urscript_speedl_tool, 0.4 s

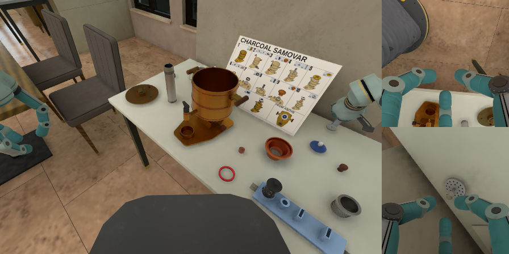R 615 503 503, 38 86 35, -90 26 35, 28, tips 0 -22 147, 19 11 147, -19 11 146. L -314 254 203, 0 100 0, -99 0 12, 29, tips 0 23 146, 19 -11 146, -20 -11 147. Base. Camera 565, 0 74 67, 100 0 0

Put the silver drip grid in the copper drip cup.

speedl(in_tool([0.015, 0.011, 0.064, -0.03, 0.00, 0.00]), a=5) # right
rq_move(205) # right
set_thumb([0.000, 0.000, 0.000]) # right
set_index([0.000, 0.000, 0.000]) # right
set_middle([0.000, 0.000, 0.000]) # right
speedl(in_tool([0.000, 0.000, 0.000, 0.00, 0.00, 0.00]), a=5) # left
rq_move(202) # left
set_thumb([0.000, 0.000, 0.000]) # left
set_index([0.000, 0.000, 0.000]) # left
set_middle([0.000, 0.000, 0.000]) # left
set_base([0.000, 0.000, 0.000])
